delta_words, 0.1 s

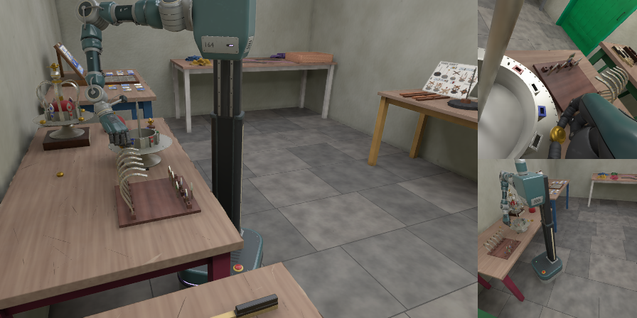R -445 477 1161, 1 100 0, 78 -1 -63, 10, tips 17 30 106, 18 64 108, 6 45 62, -10 43 56, -22 41 51. Base. Camera 1308, 1 40 92, 100 -3 0

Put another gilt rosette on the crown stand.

R left 1 down 4 near 1 close 10t500505499i501493498m500500500r500500500l501500500 B500500500
